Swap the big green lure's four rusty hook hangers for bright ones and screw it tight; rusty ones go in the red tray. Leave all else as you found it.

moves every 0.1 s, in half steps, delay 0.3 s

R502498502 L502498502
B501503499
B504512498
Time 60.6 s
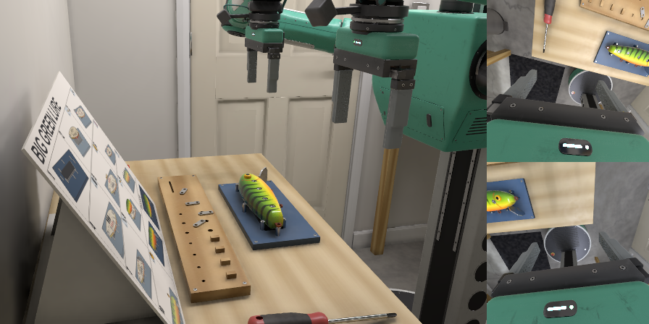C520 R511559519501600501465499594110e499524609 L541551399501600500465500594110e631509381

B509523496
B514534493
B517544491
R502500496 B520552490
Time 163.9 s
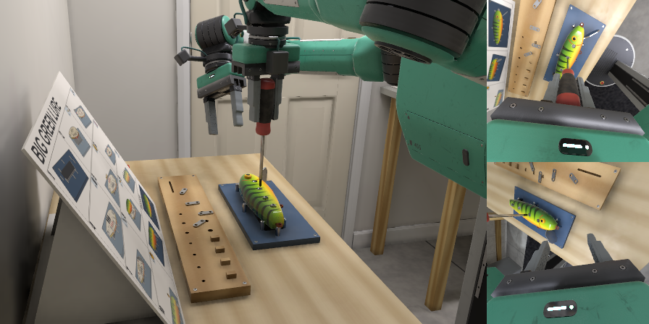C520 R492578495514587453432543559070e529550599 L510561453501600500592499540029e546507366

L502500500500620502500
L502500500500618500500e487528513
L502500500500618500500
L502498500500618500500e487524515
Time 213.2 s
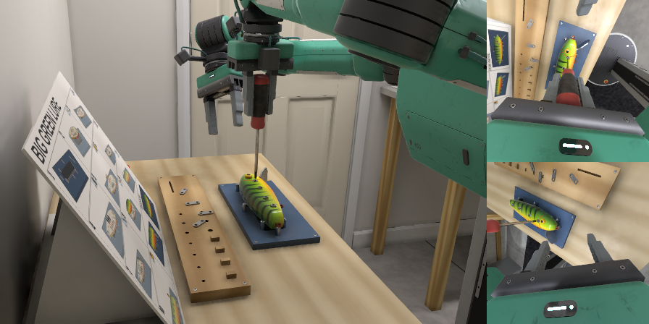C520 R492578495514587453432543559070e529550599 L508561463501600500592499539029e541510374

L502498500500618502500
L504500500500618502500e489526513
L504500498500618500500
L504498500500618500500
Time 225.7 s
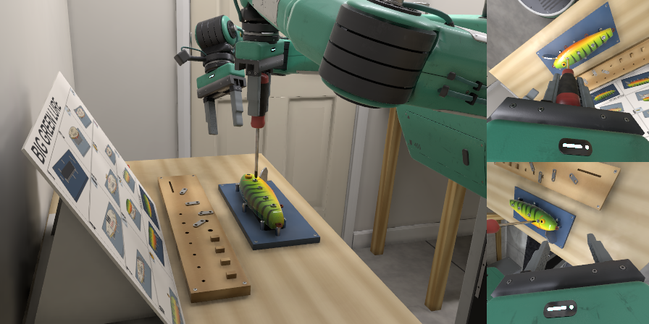C520 R492578495514587453432543559070e529550599 L508561463501600499455500411029e538520375

L504508498500494500500
L504506498500454500500
L504506496500412500500e499492508
L504504496500392500500
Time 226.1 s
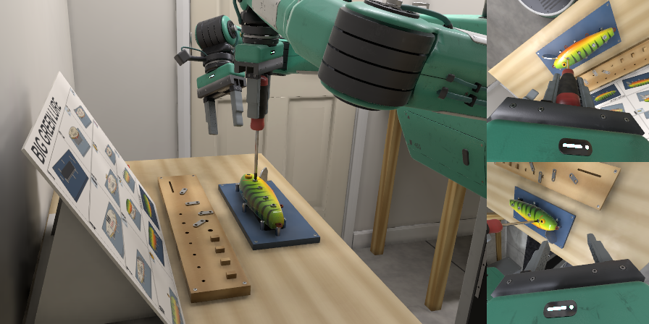C520 R492578495514587453432543559070e529550599 L508562464501600500455500411029e538521375

L504504498500388500500e501482510
L504504498500386500500
L504504498500386500500
L504504498500388500500e499486512
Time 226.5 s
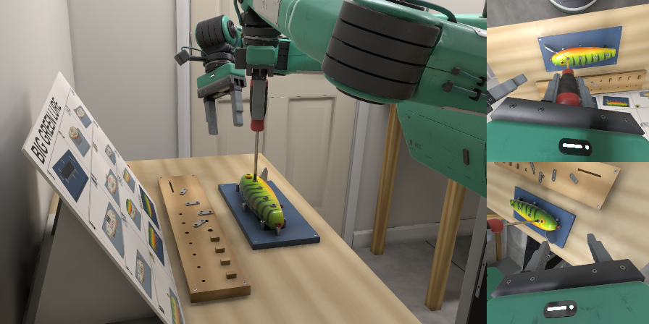C520 R492578495514587453432543559070e529550599 L508563463500600500497500400029e539519375

L504504498500386498500
L504504498500386500500e501480514
L504504498500388500500
L504504498500386500500e501480514
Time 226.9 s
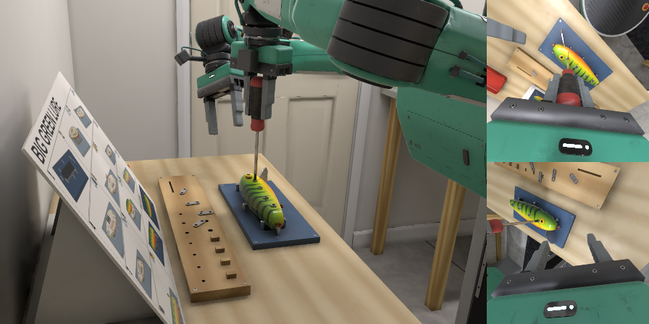C520 R492578495514587453432543559070e529550599 L508563463500600500573500431029e540514375

L504504498500386500500
L504504498500388500500e501480516
L504504498500388500500
L504504498500388500500e503476518
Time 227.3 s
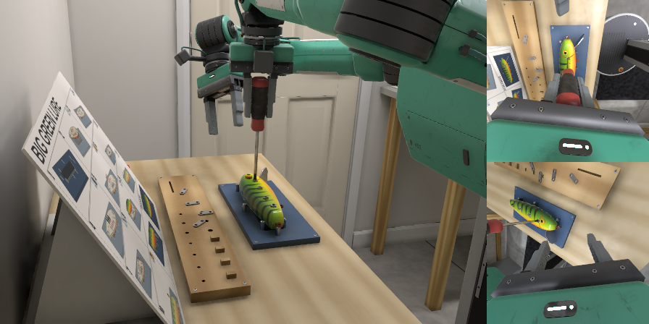C520 R492578495514587453432543559070e529550599 L508562463500600499598500519029e541509375

L504504498500388500500
L504504498500386500500e504476522
L504504498500386500500
L502504498500388500500e504472526
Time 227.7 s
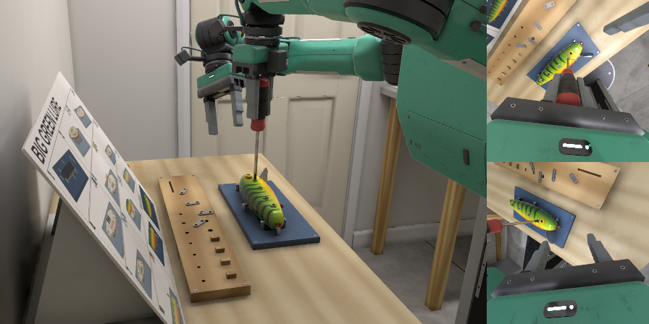C520 R492578495514587453432543559070e529550599 L509562463501600500551500586029e544502375

L502504498498388498500
L504504498498386498500e504472530
L504502498500396500500
L504490498500434500500
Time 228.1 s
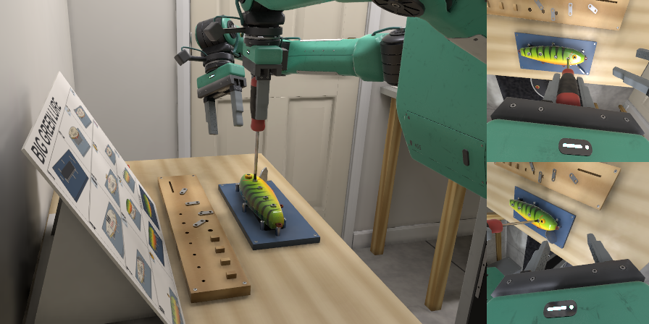C520 R492578495514587453432543559070e529550599 L509562463501600500470500595029e547495377

L504478500498476500500
L504480500
hold
hold
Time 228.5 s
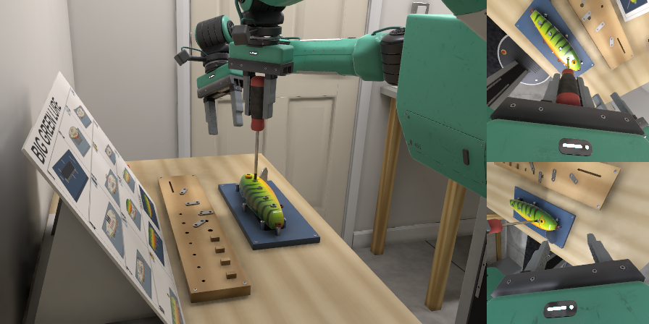C520 R492578495514587453432543559070e529550599 L508562463501600500417501556029e549489379

hold
L504482498
L505464492500502500500e503492508
L515464459500510500500e512494477
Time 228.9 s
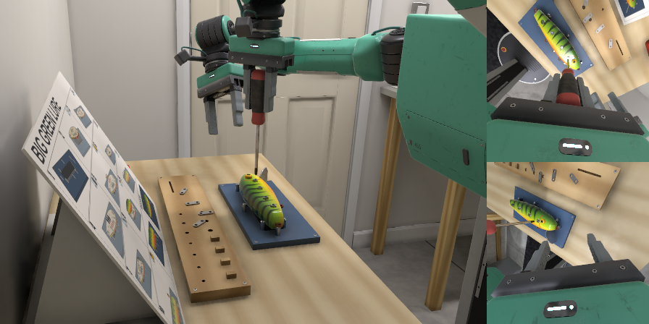C520 R492578495514587453432543559070e529550599 L509559463501600499415501552029e550487380

L526476424500518500500e521504442
L530488401502522500500e528512425
R503500494500502500500 L530494397500524500500e532516423
R507500487502516496500 L530496399500524500500e532520425
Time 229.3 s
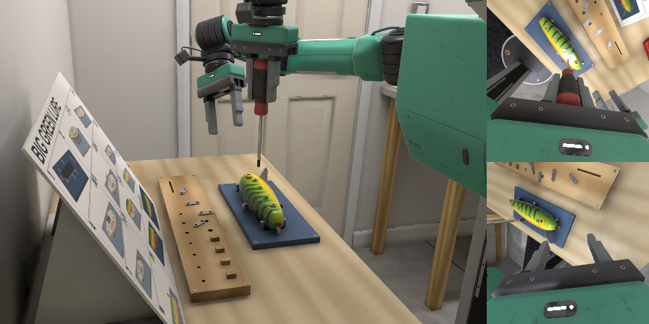C520 R492578495514587453432543559070e529550599 L510553458501600499418501557029e553485377

R510500477507534493500 L532494401500524498500e536524427
R517502458513558489500 L532494397498524498500e540526428
R525504442517576485500 L531496395498524500500e545528432
R527504436519586482500 L530496397500524500500e547528434
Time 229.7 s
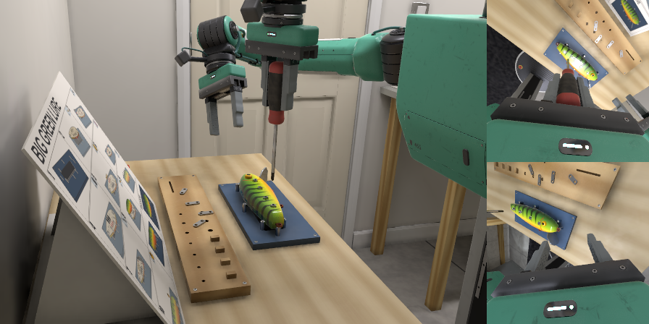C520 R493578493512587453438544565070e529550599 L516552436501600500429501570029e562487357

R529504435518590480500 L532496397500524500500e551530438
R529504439518590480500 L530496399500524500500e552530444
R531504441518590480500 L530496399500522500500e554532447
R531504439518590480500 L532494399498522500500e556534451
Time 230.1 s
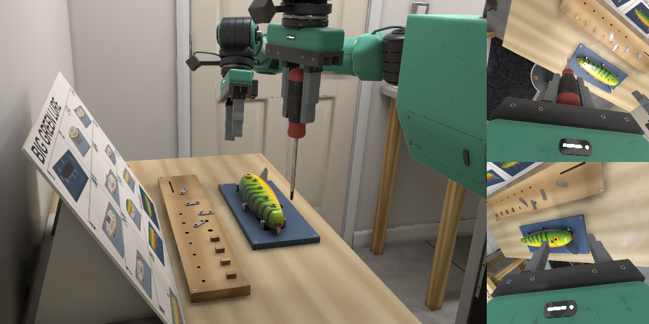C520 R497579481498593462490537592070e521548591 L522551414501600500443500582029e575492339

R531504439518590480500 L532494399498524500500e557534457
R533504439520590480500 L530494399500524500500e557534461
R535506441521588482500 L528496405500522500500e552532468
R532524447517580485500 L524498428500516500500
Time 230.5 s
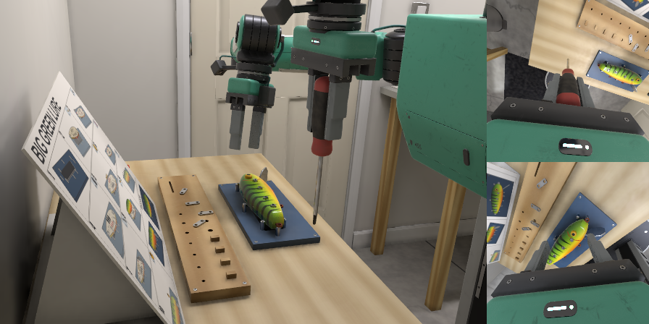C520 R502580470492597478547523585070e508544572 L527550395501600500456500590029e591500324

R527542458513566487500 L516498453498510500500
R516548477507538491500 L508498479498506498500
R507542493
R502524500
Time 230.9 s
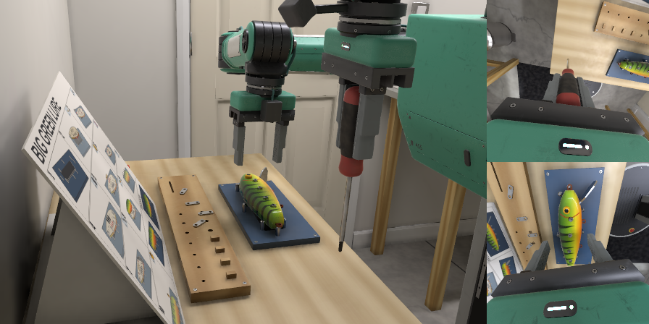C520 R509584456498600499594502535070e500542549 L533549374501600501472499596029e605507316

L504500498
hold
hold
R502522500
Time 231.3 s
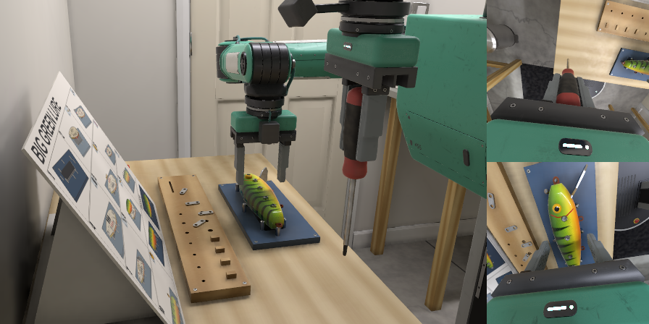C520 R510591455501600501597499525070e500547544 L533549373502600500474501596029e606508315

R500542502500498500500
R500538500
R502520498
R504510498
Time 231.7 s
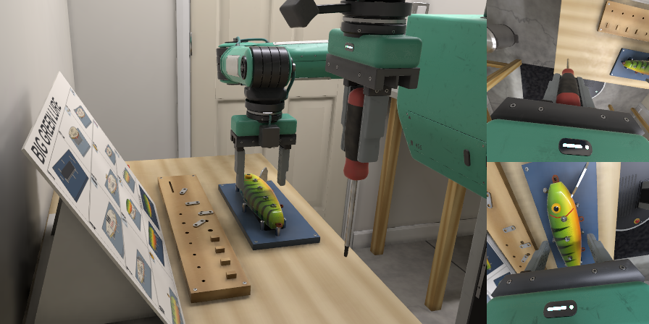C520 R510594454501600501597499525070e500548545 L533549373502600500473500596029e607508315

hold
hold
hold
R504498500500500500460
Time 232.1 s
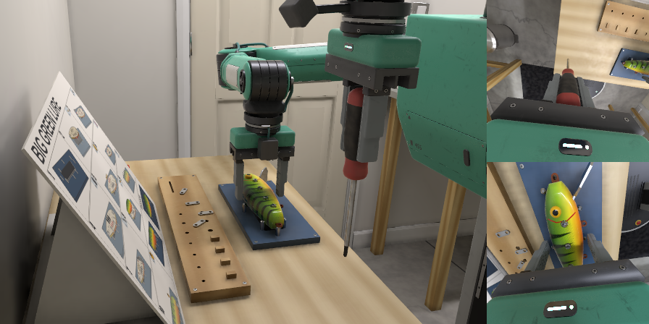C520 R510599455501600501597499526070e500551545 L533549373502600500473500596029e607508315

R504500498500500500460
R502500498500500500460
R502500498500500500490
R502498500500500500490
R504494500500500500490
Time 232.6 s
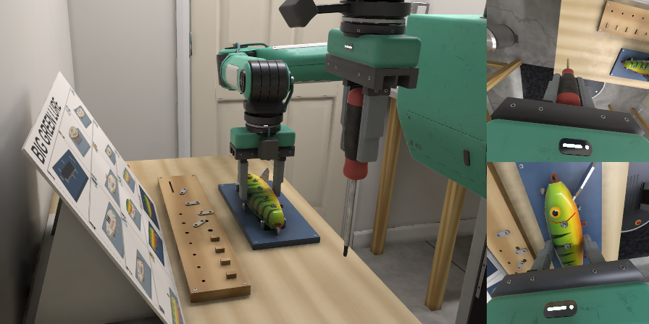C520 R510599455501600501597499526055e500551545 L533549373502600500473501596029e606508315

R504490498
R502486498
R502486498
hold
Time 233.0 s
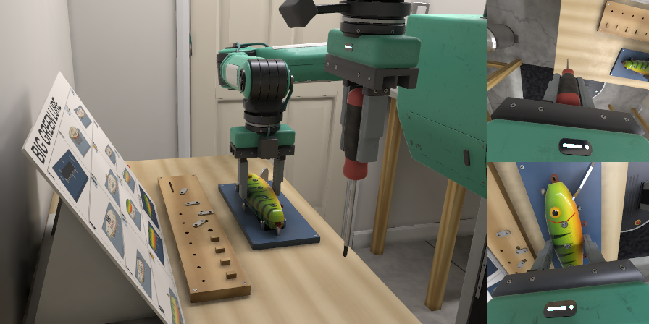C520 R510598455501600501597499526055e500551545 L533549373502600500473501596029e606508315

hold
hold
R504480500
R502460504
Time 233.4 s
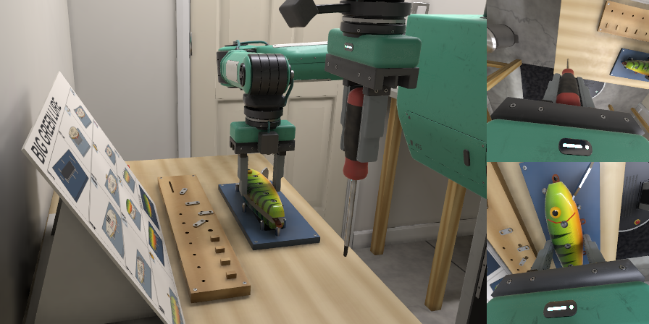C520 R510596455501600501597499526055e500549545 L533549373502600500473501596029e606508315

R496448524
R488448549
R480466576
R476490592
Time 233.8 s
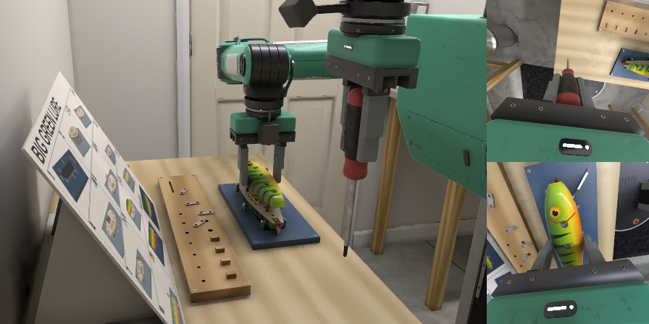C520 R510590456501600500597499526055e500547545 L533549373502600500473500596029e606508315

R472502601
R472502601
R474500598
R474500598
